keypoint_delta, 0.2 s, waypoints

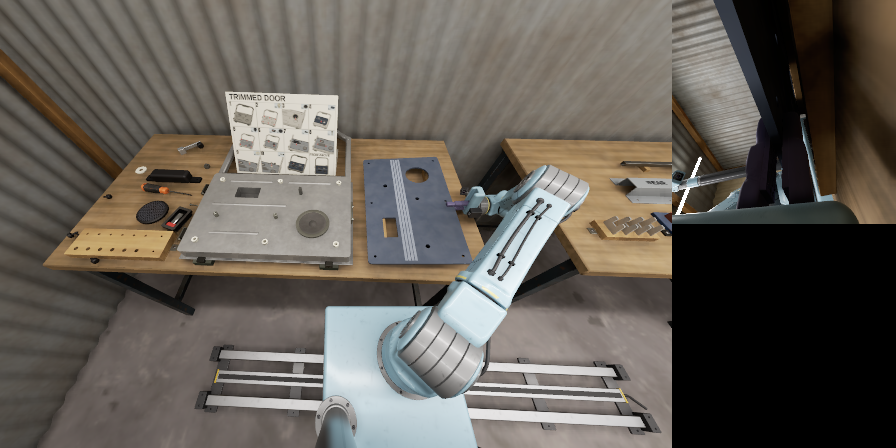R 403 619 509, -100 8 3, 8 100 0, 6. Base. Head 0 55. Camera 664, 0 82 57, 100 0 0

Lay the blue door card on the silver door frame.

R500486500500508500500497500 B500500500
